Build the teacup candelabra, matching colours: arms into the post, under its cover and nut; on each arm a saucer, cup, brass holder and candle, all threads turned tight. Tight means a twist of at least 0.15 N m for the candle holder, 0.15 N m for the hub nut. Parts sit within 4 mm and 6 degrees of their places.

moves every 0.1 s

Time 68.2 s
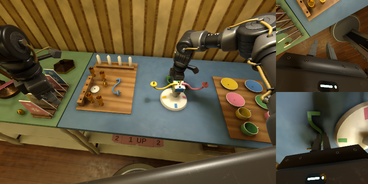C553 R556653377500600500492500400008e588551337 L427594311500600500567500426029e379496282

hold
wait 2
R500486500
R499471499500497501500
R494462498500486505500
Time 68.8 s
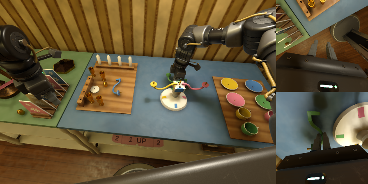C553 R555646377499600500496500400008e590547336 L427594311500600500567500426029e379496282

R488462494500474508500 L502499501500499500500
R478464490501467511500 L512494513501492496500
R470469487502464512500e507478495 L524489526501485491500
R464472485503463513500e506479495 L533486535500480487500
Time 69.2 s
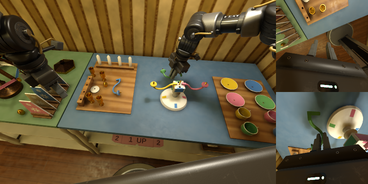C553 R545631373483599498543505410008e595537334 L434591318508600501577494437029e379497284

R463473484505463513500 L537485540499478485500
R463473483507464513500 L539483542499477484500
R462472483508465514500 L539482542498477484500
R461473482510465514500 L539482542496477484500
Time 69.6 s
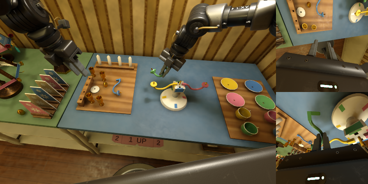C553 R529620366467594495579525445008e597531332 L450584336530595504590474466029e383501290

R462474483511466514500 L539482542495478484500e512512518
R462473483513466514500 L539482542494478484500e514513519
R461472482514467515500 L539482542493479483500e515517520
R462473483516468515500 L539484540492480483500
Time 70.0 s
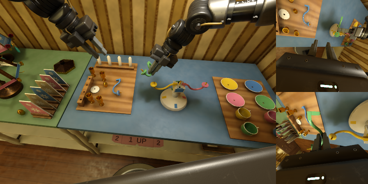C553 R512609359451587493587549495008e597527331 L467576353549587507587451498029e389507299

R464474484516470515500 L538488537492482485500
R469477486515475513500e498493499 L535501529494487489500
R477483489512481510500 L531514520496492493500
R487490493507489505500 L527522511498496496500
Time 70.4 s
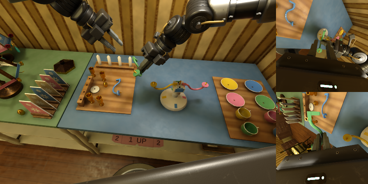C553 R501600353440579491573559534008e596525331 L481578364560580509578440517029e397516307

R495496497 L521523505
L512515502
hold
hold
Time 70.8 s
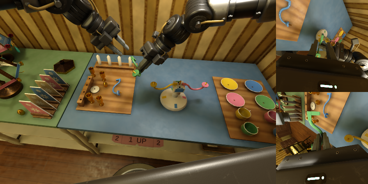C553 R500600353440579491573559535008e596524331 L485583365560579509577439518029e401521310

hold
hold
R500500500500500501500 L507509502499501500500
L513517503499502500500
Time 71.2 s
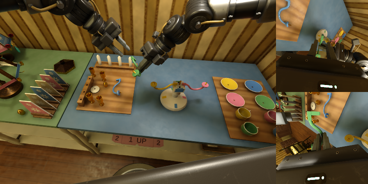C553 R500600353439579491572560535008e596525331 L487586366560579508578439517029e402521311

L517521503499502500500
L515520503499501500500
L511515501
R500499500 L507510500
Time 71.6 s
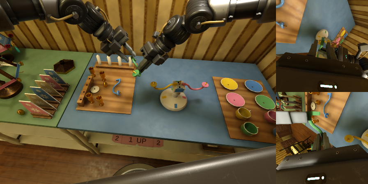C553 R500600353439579491572560535008e596525331 L493593367560579506578440517029e408527314

L504505500
L501502500
hold
L500499500500500500471
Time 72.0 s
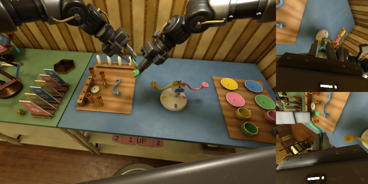C553 R500600353439579491572560535008e596525331 L493594367560579506578439517029e408527315

L500500499
hold
hold
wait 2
R500500500500500500520
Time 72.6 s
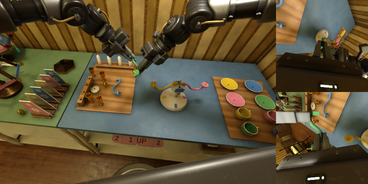C553 R500600353439579491572560535008e596525331 L493594367561579506578439517009e408528315

hold
hold
L500499500
hold
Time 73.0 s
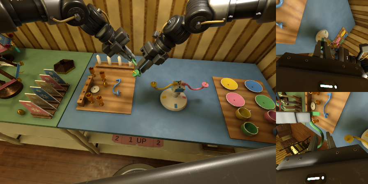C553 R500600353439579491572560535028e596525331 L493594367560579506578440517009e408528315

hold
R505493500
R514482502
R523473501500500498500
